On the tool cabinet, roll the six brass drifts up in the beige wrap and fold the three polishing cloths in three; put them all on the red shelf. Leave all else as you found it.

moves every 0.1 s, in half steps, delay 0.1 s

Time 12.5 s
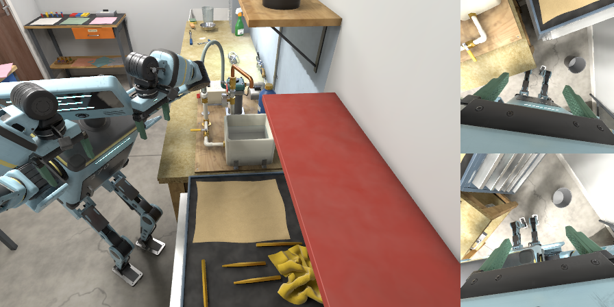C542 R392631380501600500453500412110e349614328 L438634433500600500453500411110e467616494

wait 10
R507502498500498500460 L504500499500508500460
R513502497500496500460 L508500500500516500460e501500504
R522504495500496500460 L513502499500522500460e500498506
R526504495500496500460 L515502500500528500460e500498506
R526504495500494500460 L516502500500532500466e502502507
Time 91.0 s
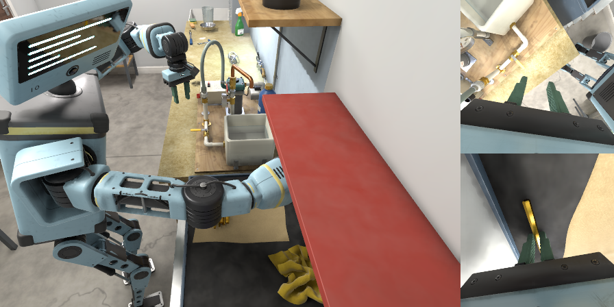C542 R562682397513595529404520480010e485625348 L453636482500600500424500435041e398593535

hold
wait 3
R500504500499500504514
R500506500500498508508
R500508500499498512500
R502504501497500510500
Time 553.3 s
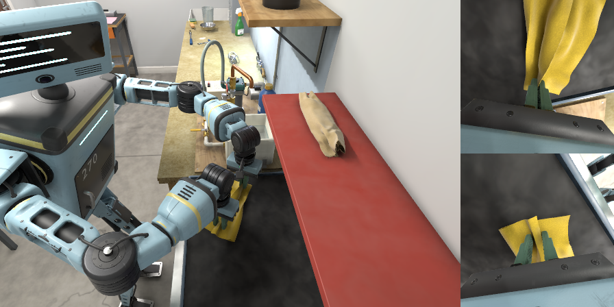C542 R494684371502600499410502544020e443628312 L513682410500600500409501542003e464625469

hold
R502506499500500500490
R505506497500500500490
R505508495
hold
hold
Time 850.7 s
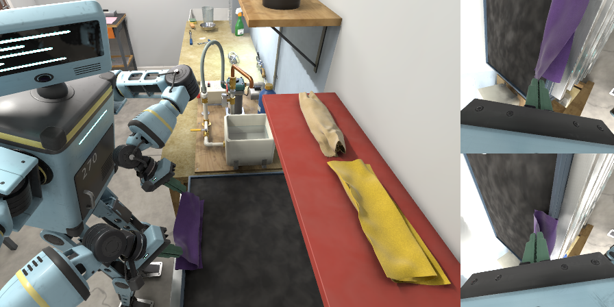C542 R468669341560575527432566469002e383626268 L464668395565575505425566495002e460604458

R502464499494508515500 L504462501498500514500
R502462501494506515500e535486507 L502464501500500515500
R500462500494506515500 L500464500500500516500
R496462499494506515500 L496462499498500516500
R494464500494506515500 L494462500498500516500
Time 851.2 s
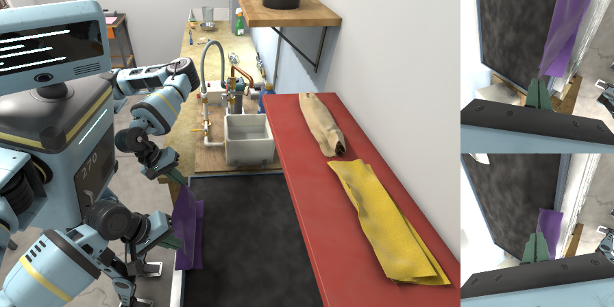C542 R467658341550584519421554471002e392622270 L464658395554584504416554494002e461600464

R492462500494506515500 L492462500500500516500e497480512
R490464499494504515500 L490464499500500516500
R486464498494504515500 L486464498500500516500
R484464498495506517500 L484464500498498516500
R480466499495506517500 L480466499498500514500
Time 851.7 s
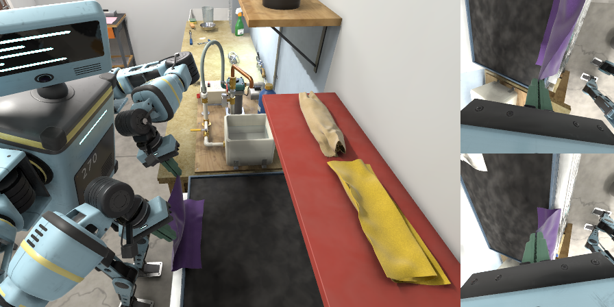C542 R464648340539591513413541472002e400619272 L460648395540592503409540493002e460596467

R473470499494504513500 L473470499500500515500
R468474498494504513500 L468474498500500515500
R464480497496502514500 L464480497498500514500
R463486499496502514500e498484499 L462486496498500514500
R465492499497502512500 L463492499501500513500
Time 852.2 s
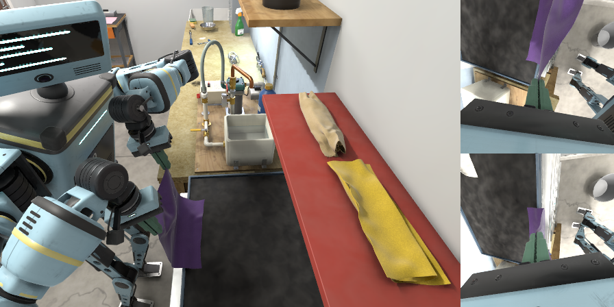C542 R455642340527596508408528474002e402615273 L451641394527596502404527493002e459595466

R469494498497500510500 L469494498500500508500
R476498498498500508500 L478498498500500506500
R484498498498500506500 L484498498
R492500500 L492500500499500504500
hold
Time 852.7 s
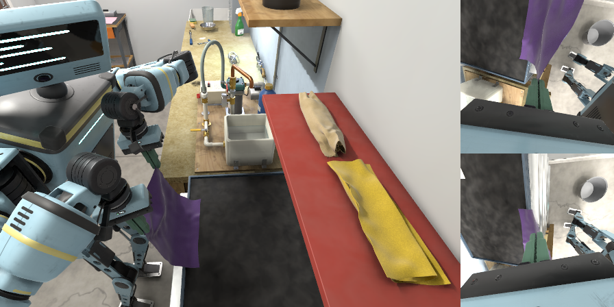C542 R449641340521598506406522473002e401613273 L446641393522597502403522493002e459595465

R500500500
hold
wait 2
L500500500
R504500501 L504500501
R510500501501500498500 L510502501501500498500
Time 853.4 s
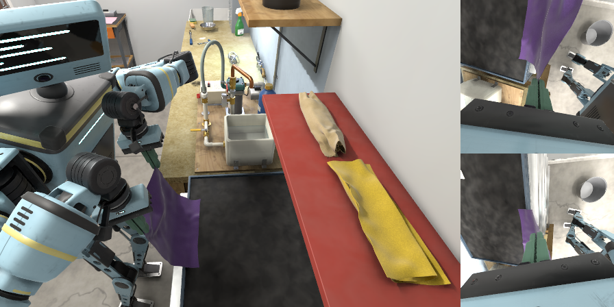C542 R450641340521598506406522473002e401614273 L446641394522598501403522493002e459595465

R518500503 L518504501501500496500
R526502503501500496500 L525504500501500496500
R531502502501500496500 L531502502501500496500
R531502502501500496500 L532502502500500494500
R531502502502500494500 L532502502500500494500
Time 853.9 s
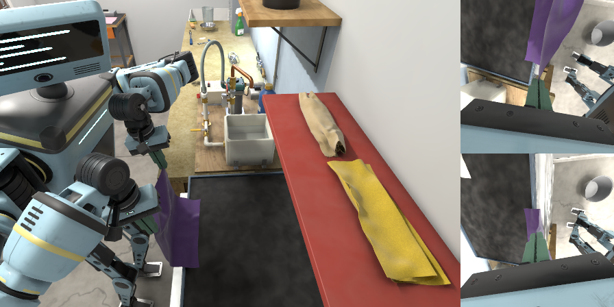C542 R456641340524597507407525474002e404614274 L453641394526597502404526493002e460596467

R532504502502500492500 L532502502500500494500
R532502502502500492500 L532502502500500492500
R532502502502500492500 L532502502500500492500
R532502502502500492500 L532502502500500492500
R532504502502500492500 L532504502502500492500
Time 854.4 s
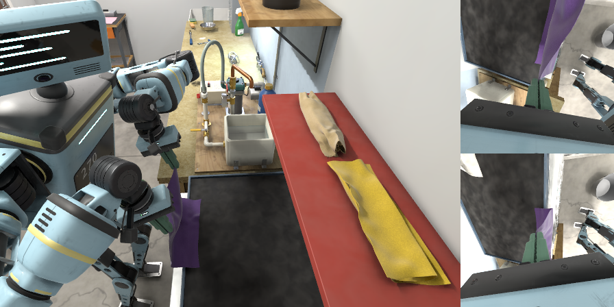C542 R465642341531595509409532474002e407616276 L462642395532595502406532493002e460596469

R531506502502500492500 L531506502502500494500
R529512501502500494500 L529510501500500494500
R527516501502500494500 L527516501500500494500
R524520502502500494500 L524520502500500494500e501502504
R522522502502500494500 L522522502
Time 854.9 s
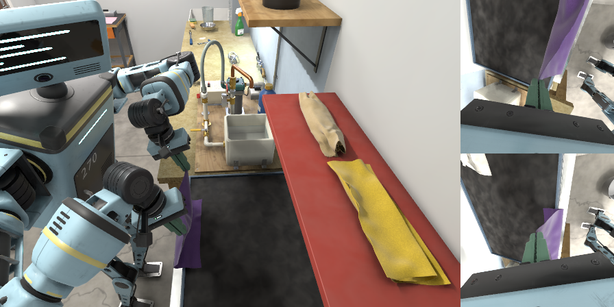C542 R473645341536593510411538475002e409618276 L469645395538593503408538493002e460597470

R520522501e502504501 L520522501501500496500
R520524501501500496500 L520524501501500496500
R520524501501500496500 L520524501499500496500
R518524503 L520524501
R518524503501500496500 L518524501501500498500
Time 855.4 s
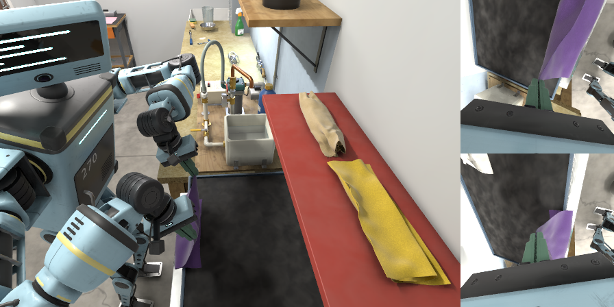C542 R479652342539591511412540475002e410620277 L475652396541591503409541493002e461601471

R516524502 L516524502501500498500
R513522499501500498500 L512522501
R510516501 L510518501501500498500
R508512500501500498500 L506512500
R504508501 L504506499
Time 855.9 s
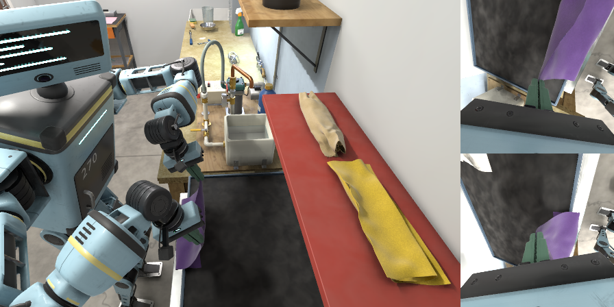C542 R482657342541591512413542475002e411623277 L478657396542591503410542493002e462604471

hold
L500502500
R500500500
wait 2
R498502499 L498500501
R496504499 L494502500
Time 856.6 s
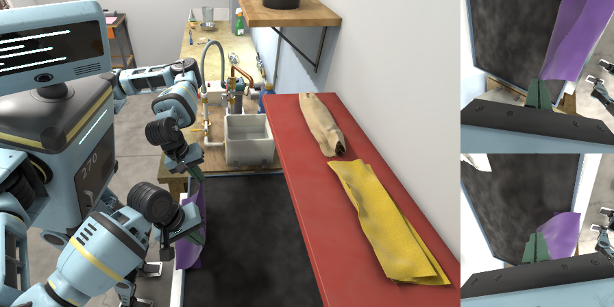C542 R482658342541590512413543475002e410623277 L479658396542591503410542493002e462604471

R492506498 L490506499
R490506497 L488508499
R490506499 L490508499
R490508499499500502500 L490506499
R492506500 L492506500
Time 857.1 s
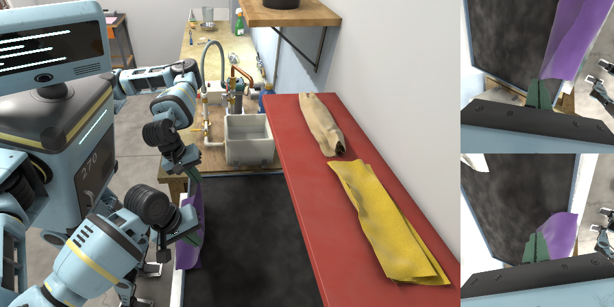C542 R480659342541590512413543475002e409624276 L476659396542591503410542493002e462605470

R494504500 L494504500
hold
hold
hold
R504500499 L506502500498502499500
R510502501501500498500 L513502499
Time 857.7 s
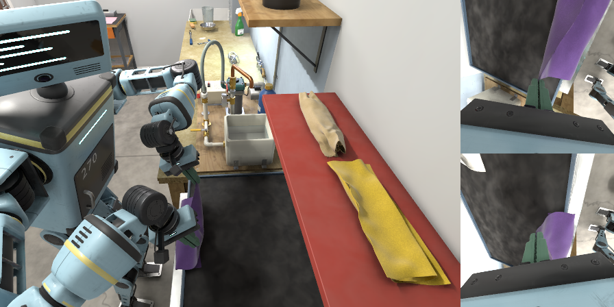C542 R479660342540591512413542475002e408624276 L475660396542591503410542493002e462605470

R516504502 L516504500501500498500
R518506503501500498500 L518508501
R516512500501500496500 L516514500501500498500
R513518499501500496500 L514516502499500496500
R506520500502498494500 L508518500500500494500
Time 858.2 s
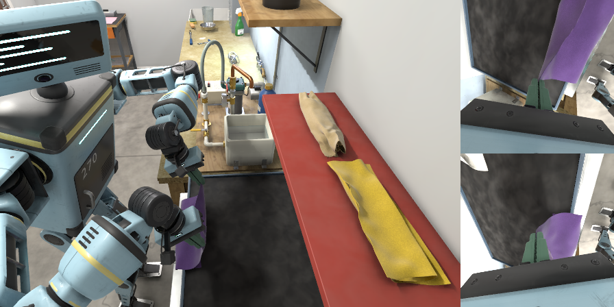C542 R483662342542590512414544475002e410625277 L479662396544590503410544494002e463607471

R502520501502496492500 L500520500500500492500
R494516498505494489500 L492518498501500490500
R486510498506494487500 L484512498501500488500e499494489
R480506499503494488500 L480506499501500488500
R478504498503496490500 L480504499501500490500
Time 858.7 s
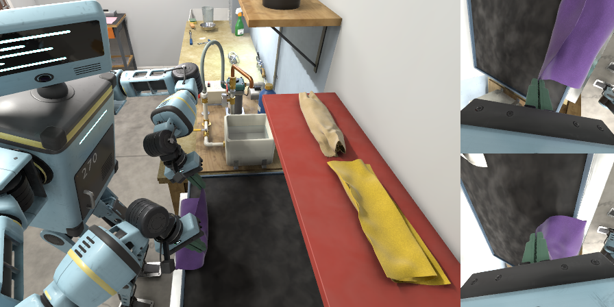C542 R482666342549585517419552473002e403627274 L478667396552585503415552494002e462607468

R479506501504496491500 L480506499501500490500
R480506499504494491500 L480506499501500490500
R480508499503494490500 L480508499500500492500
R480508499503494490500 L480508499500500492500
R482510499504494493500 L480510499501500490500
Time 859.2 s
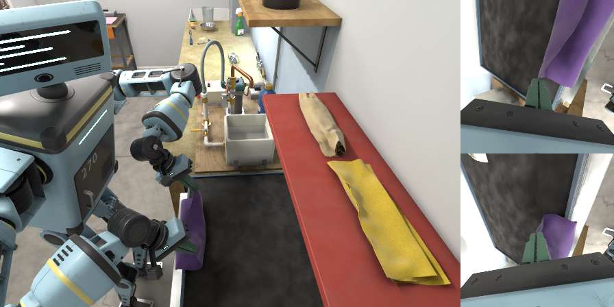C542 R477668341555581521425559471002e396628271 L473668395559581504419559494002e462608466

R482510499504494493500 L482510499501500490500
R482512499504494493500 L482512499502500492500
R482510499504496491500 L482512499502500492500
R482512497504496491500 L482512499500500492500
R482512497502496492500 L482512497500500492500
